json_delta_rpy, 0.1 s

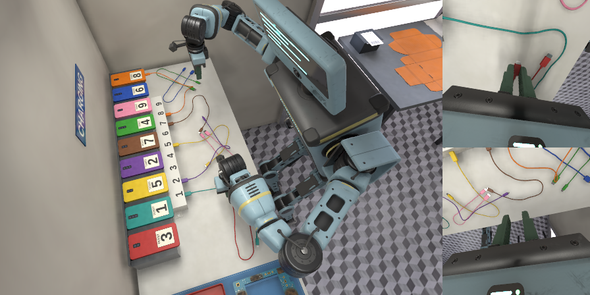R 417 -333 1096, 1 1 -100, -1 -100 -1, 23. L 425 143 922, 1 1 -100, -100 6 -1, 11. Base. Camera 566 494 1857, -15 -51 -85, -96 29 0

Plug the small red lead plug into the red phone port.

{"left": {"position": {"x": 12.5, "y": 8.1, "z": 5.9}, "rotation": {"roll": -0.1, "pitch": -0.2, "yaw": 8.5}, "grip": 0.00}}
